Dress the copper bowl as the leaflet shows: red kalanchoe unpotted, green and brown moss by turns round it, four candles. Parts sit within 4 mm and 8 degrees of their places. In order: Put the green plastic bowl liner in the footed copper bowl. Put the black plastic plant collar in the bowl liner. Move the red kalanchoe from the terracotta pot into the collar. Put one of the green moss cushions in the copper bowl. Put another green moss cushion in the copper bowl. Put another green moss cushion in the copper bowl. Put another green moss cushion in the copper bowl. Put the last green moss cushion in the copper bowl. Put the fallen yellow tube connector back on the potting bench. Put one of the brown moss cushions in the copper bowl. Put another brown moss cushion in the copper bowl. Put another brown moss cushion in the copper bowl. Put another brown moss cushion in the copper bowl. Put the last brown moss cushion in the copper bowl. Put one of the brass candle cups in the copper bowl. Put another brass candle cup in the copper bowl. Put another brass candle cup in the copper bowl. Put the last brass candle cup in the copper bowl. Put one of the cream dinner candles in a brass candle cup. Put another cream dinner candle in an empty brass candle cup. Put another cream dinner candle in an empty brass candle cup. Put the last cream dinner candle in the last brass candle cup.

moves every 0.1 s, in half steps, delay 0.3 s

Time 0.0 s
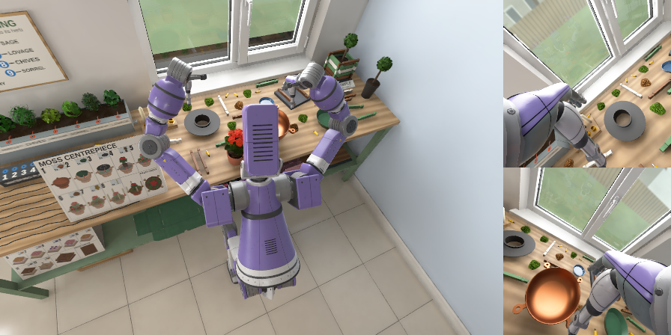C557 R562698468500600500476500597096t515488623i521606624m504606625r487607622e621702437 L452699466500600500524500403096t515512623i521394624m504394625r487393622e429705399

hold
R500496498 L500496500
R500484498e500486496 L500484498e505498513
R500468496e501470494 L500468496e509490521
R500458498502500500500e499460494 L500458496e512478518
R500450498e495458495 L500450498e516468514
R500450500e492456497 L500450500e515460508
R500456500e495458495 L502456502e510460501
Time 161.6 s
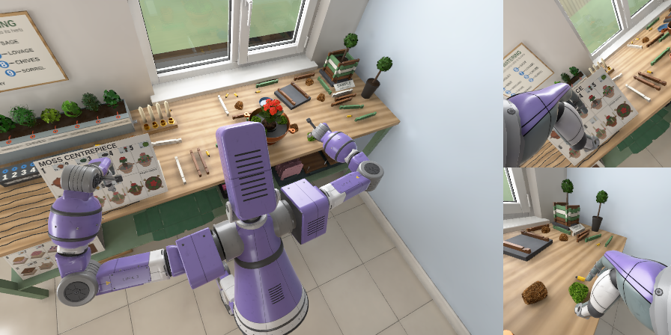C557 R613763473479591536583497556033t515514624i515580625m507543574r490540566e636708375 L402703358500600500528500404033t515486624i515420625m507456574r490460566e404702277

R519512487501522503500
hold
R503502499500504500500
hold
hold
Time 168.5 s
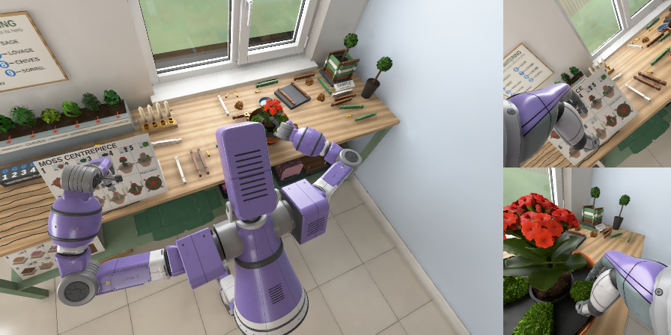C557 R564758469471590533575500567028t515517624i515576625m507544567r490541560e622716395 L402703358500600500528500404033t515486624i515420625m507456574r490460566e404702277

Rr500500502
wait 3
Rm500500501
R500498500
R501478498
R504456495
R513442485
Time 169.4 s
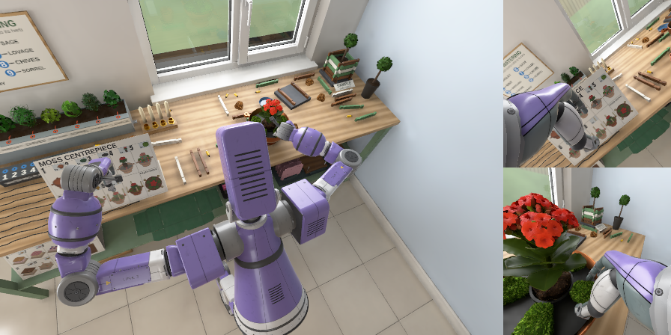C557 R564758469471590533575500567033t515514624i515579625m507544574r490540566e622716395 L402703358500600500528500404033t515486624i515420625m507456574r490460566e404702277

R520444477
R523454476
R517470480
R510484489
hold
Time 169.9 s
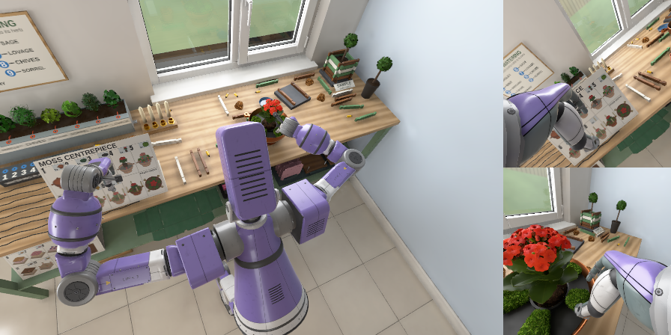C557 R566747466471590533575500567033t515514624i515579625m507544575r490540566e624713392 L402703358500600500528500404033t515486624i515420625m507456574r490460566e404702277

hold
hold
R508500513497492497500
R518498527494480492500
R526498536494474487500
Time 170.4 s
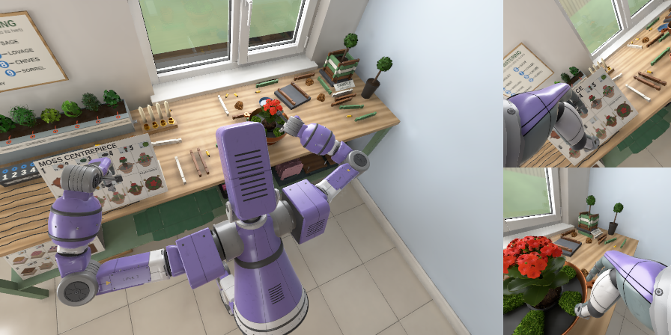C557 R569743463471590533575500567033t515514624i515579625m507544575r490540566e627711390 L402703358500600500528500404033t515486624i515420625m507456574r490460566e404702277

R529500541492470485500
R529500541493468483500
R529500541495468484500
R527500540495470484500
R527500540495470484500
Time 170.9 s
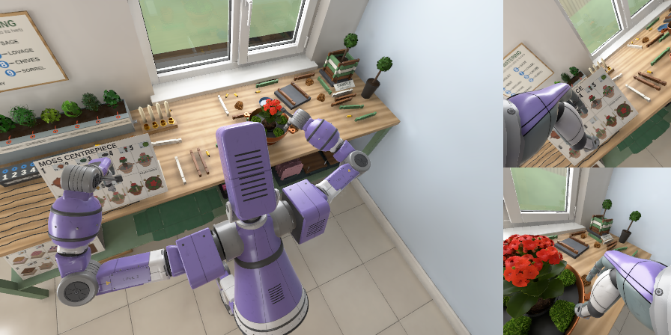C557 R575743471475594521559498581033t515514624i515579625m507544575r490540566e627711389 L402703358500600500528500404033t515486624i515420625m507456574r490460566e404702277

R527498540495468484500e489494513
R527498540495468484500
R527500540495468484500
R527506540495468484500
R527516540495470484500
